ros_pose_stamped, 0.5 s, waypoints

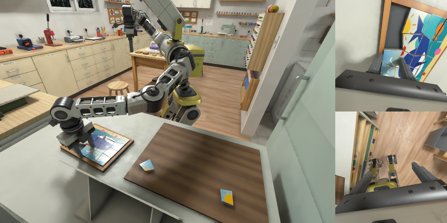R 298 -167 296, 0 0 -100, 0 -100 0, 110. L 518 450 30, -6 -7 -100, -66 -75 9, 46. Base. Camera 306 934 510, -21 -81 -55, -97 22 4
right_pose: {position: {x: 0.2977, y: -0.1667, z: 0.2961}, orientation: {x: -1.000, y: 0.000, z: 0.000, w: 0.000}}
right_gripper: {position: 0.1100}
left_pose: {position: {x: 0.5177, y: 0.4497, z: 0.0297}, orientation: {x: 0.935, y: -0.352, z: -0.017, w: 0.044}}
left_gripper: {position: 0.0456}
base: {forward: 0.0000, left: 0.0000, turn_left: 0.000}

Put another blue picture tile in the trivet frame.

right_pose: {position: {x: 0.2978, y: -0.1667, z: 0.2962}, orientation: {x: -1.000, y: 0.000, z: 0.000, w: 0.000}}
left_pose: {position: {x: 0.5090, y: 0.4546, z: 0.0580}, orientation: {x: 0.960, y: -0.276, z: -0.020, w: 0.037}}
